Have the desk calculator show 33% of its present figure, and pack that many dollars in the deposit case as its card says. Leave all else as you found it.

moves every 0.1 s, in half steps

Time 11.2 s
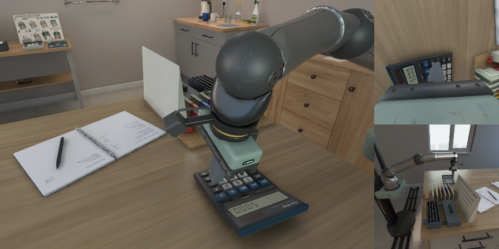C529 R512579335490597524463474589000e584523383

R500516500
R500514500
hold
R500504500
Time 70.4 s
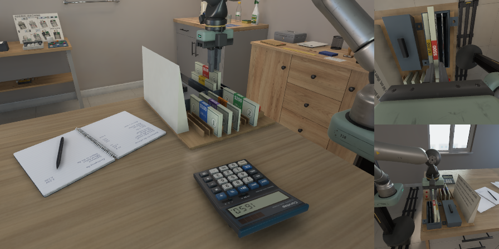C529 R521563451500600500589500546010e606498482

R500530500
R502524500
R500516500
R500510502500500500510
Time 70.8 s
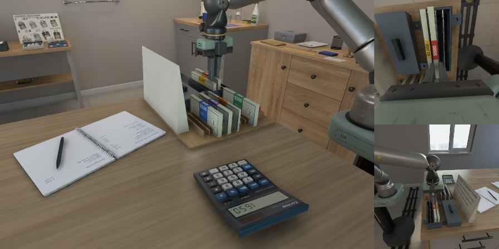C529 R521569451500600500589500546010e605499483

R500504500500500500509
hold
hold
hold
hold
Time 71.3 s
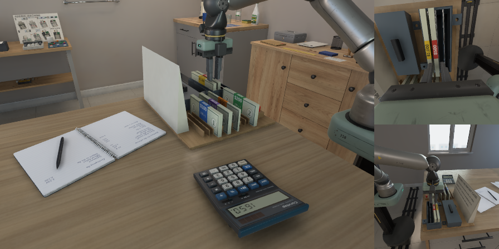C529 R521569451500600500589500546019e605499483

R500478500
R498460496
R493468468
R487490435e473502475
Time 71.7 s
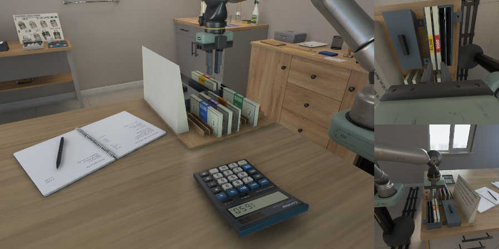C529 R520563446500600500589500546019e604498481

R482500411
R478502399
R477504393
R477506393
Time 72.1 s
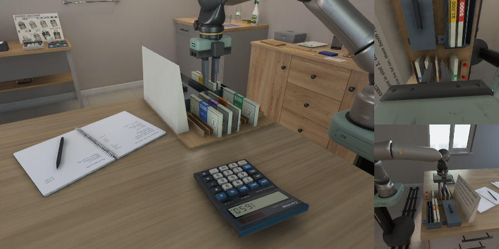C529 R515564423500600500589500546019e594499471

R479508395
R480510403
R485512427
R490514454500502500500
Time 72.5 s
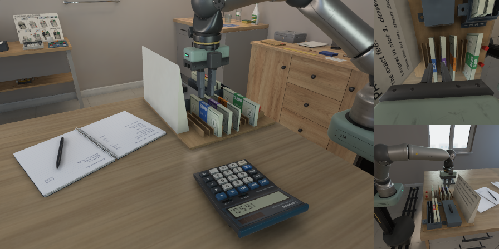C529 R511566405500600500589499546019e585502458

R495510478
R498506492
hold
hold
hold
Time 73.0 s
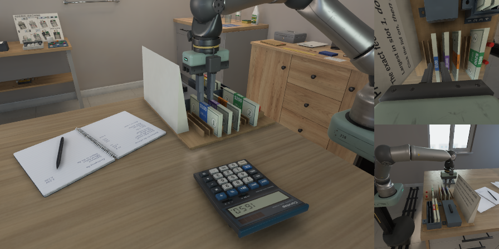C529 R511568403500600500589500546019e583503457

hold
hold
R500510500500498502500
R500518498
R500518500
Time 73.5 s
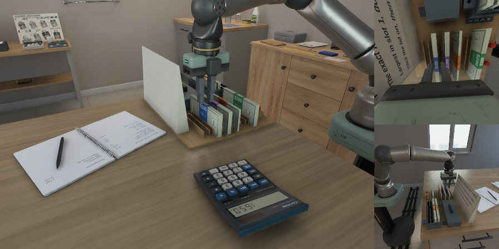C529 R511570403500600500589500546019e583504457

R500514500
R500508500
R500504500
R500502500
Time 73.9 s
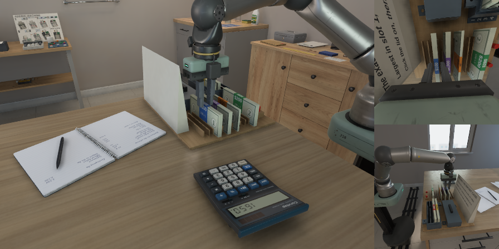C529 R511572403500600500589500546019e583504457

R500502500500500500481
hold
hold
hold
hold
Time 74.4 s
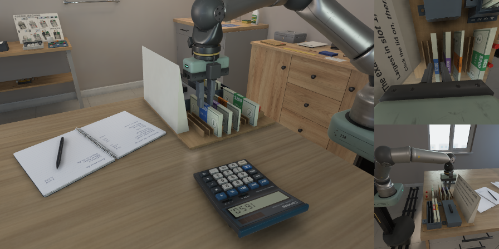C529 R511572403500600500589500546019e583504457

hold
hold
hold
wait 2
R500474500
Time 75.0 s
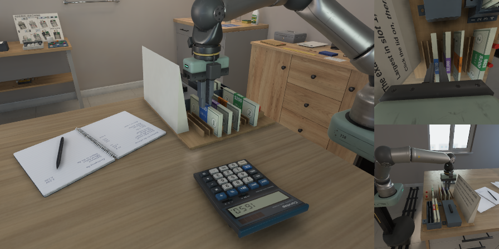C529 R511571403500600500589500546010e583504457

R500448500
R502434500
R500432506
R505440528
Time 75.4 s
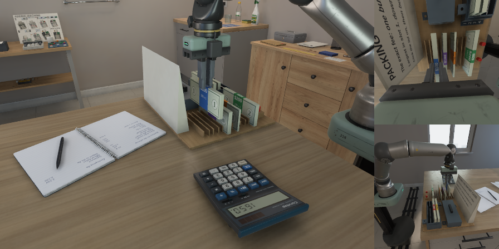C529 R511557404499600500588500547010e585500456

R509452556
R510462583
R514466595
R515472603
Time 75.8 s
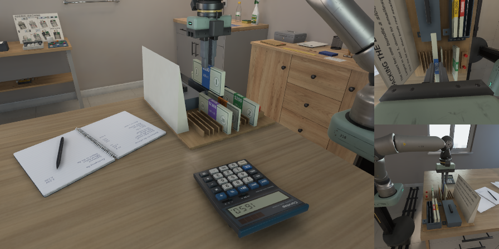C529 R514549423499600500589501546010e593496463

R515474603
R515478605
R515480605e536500548
R515484605
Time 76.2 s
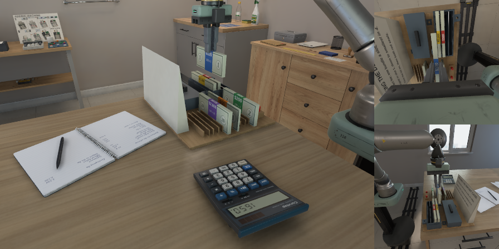C529 R518544446499600500589501547010e602494474

R514490601
R512500581
R507516556
R503544528
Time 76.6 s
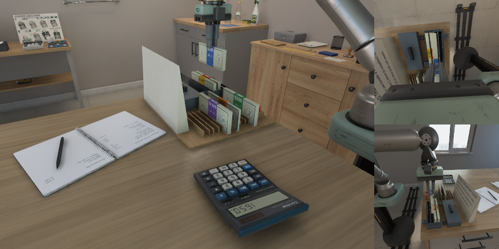C529 R520546462500600500589500546010e608495481

R502568508
R500564500
R500546500
R500524500
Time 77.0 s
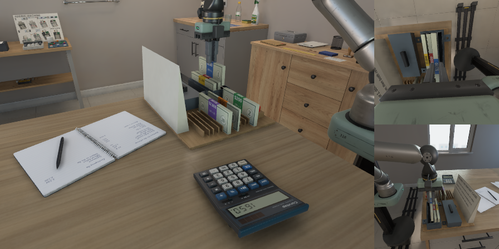C529 R520559462500600500589500546010e608498485

R500508500
R500502500
R500500500500498500500
R500500498
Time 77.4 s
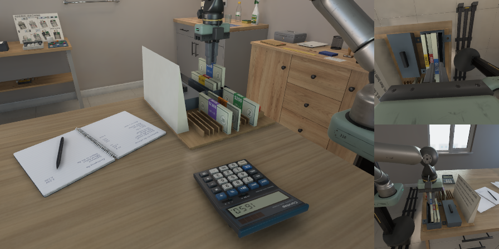C529 R520559462500600500588500547010e608499485

hold
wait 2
R500502500
R500506500500502500500
R500512500
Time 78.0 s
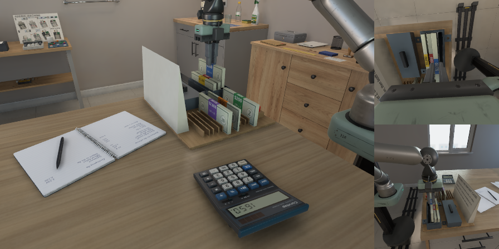C529 R520560462500600500588500547010e607499485

R500516500
R500524500
R500530500
R500530500
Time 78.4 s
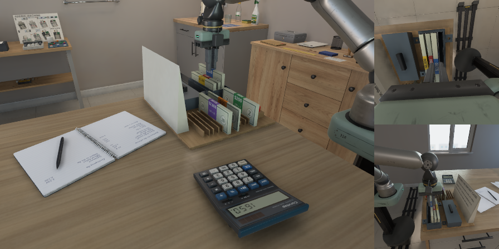C529 R520565462500600500589500546010e607500486

R500524500
R500516500
R500510500500500498510
R500504500500500500509
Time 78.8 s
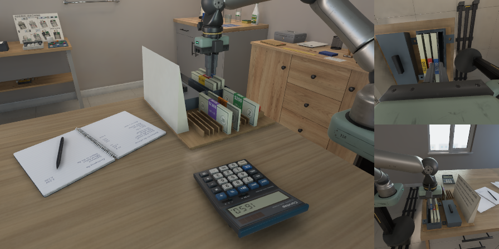C529 R520569462500600500589500546012e606502487

hold
hold
hold
hold
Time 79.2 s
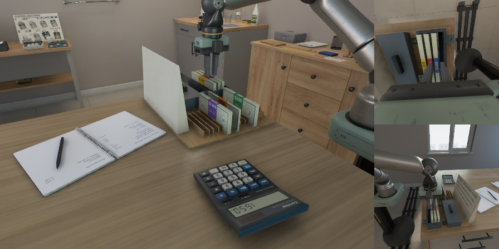C529 R520569462500600500589500546019e606501487

R500480500
R500464496
R503470476
R504486454
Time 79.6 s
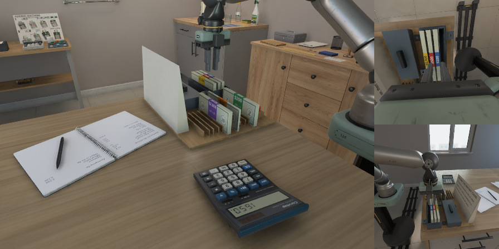C529 R520564458500600500589500546019e607499485

R505496428
R508500410
R508502402
R510502402e477494467
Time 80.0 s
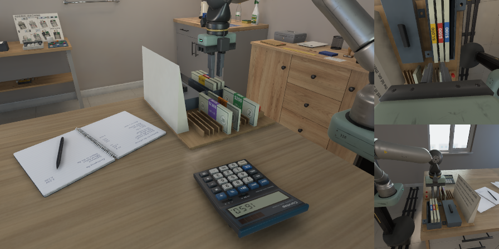C529 R522564439500600501589500546019e604496478

R508504402e474498465
R508506402e474496461
R508506406e474496461
R508508414
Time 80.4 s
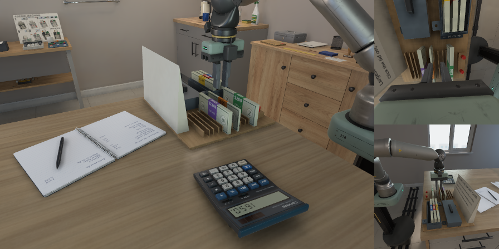C529 R524565418499600501589500546019e598495470

R505512436
R504514460
R503510482498502500500
R500504494
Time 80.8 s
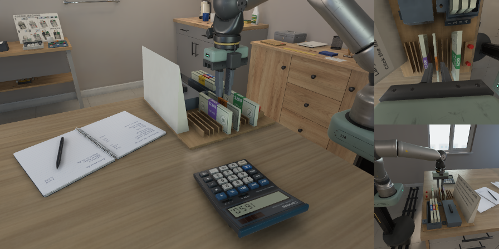C529 R524567410500600500589500546019e595496466

R500502500500500500500
hold
hold
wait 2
R500510500
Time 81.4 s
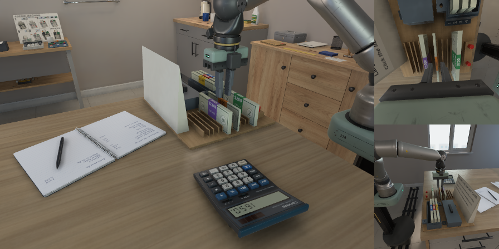C529 R524568410500600500589500546019e594496466

R502518500
R500518500
R500512500
R500508500
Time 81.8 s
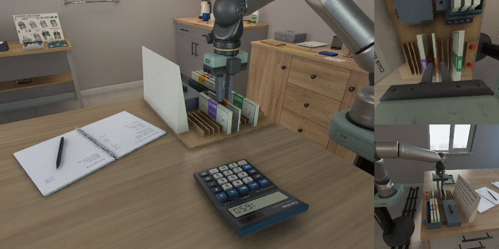C529 R524571410500600500589500546019e594497466

R500506500
hold
hold
R500500500500500500481
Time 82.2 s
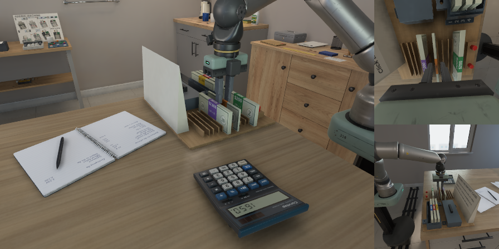C529 R524572410500600500589500546019e594497466

hold
hold
hold
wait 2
R500476500
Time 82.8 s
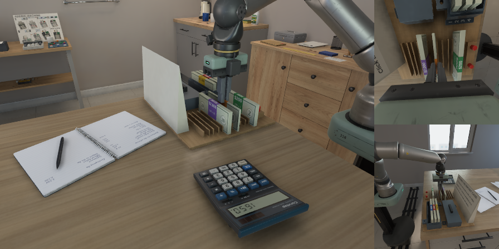C529 R524572410500600500589500546004e594497466

R500450500
R500436500
R500434504
R501448530
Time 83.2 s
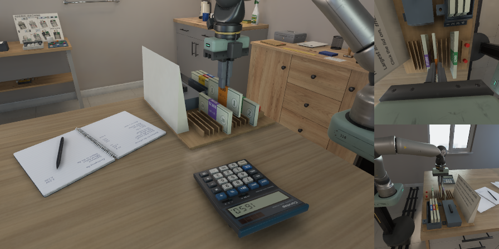C529 R524559410499600500589500546004e597493464

R500464556
R496476582
R498480596e530502543
R499480604
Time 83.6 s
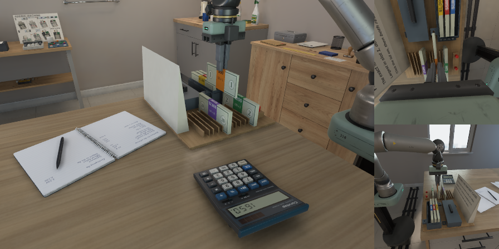C529 R524553427499600500589501546004e603492471

R497484606
R497486604
R497490602
R498492598
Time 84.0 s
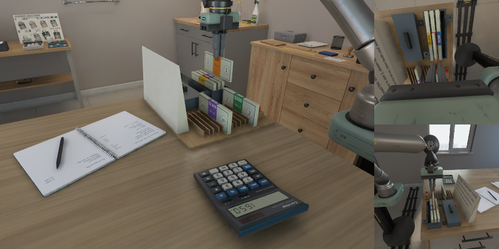C529 R524550450500600500589500546004e609493480

R498500588
R499518560
R501536530
R500542510
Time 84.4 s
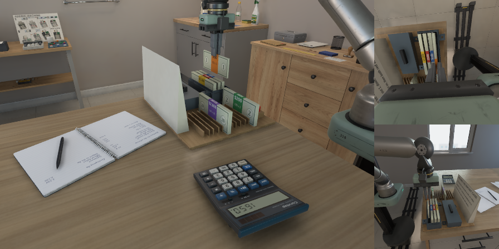C529 R524553464500600500589500546004e612496485

R500540502
R500524500
R500510500
hold
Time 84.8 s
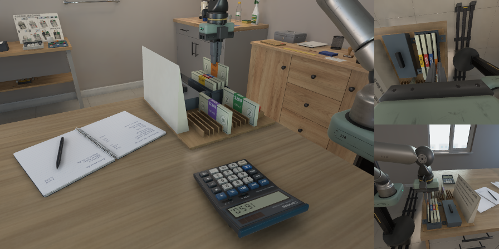C529 R524559464500600500589500546004e611497486

hold
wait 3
R500502500
R500506498
R500512498e496510508
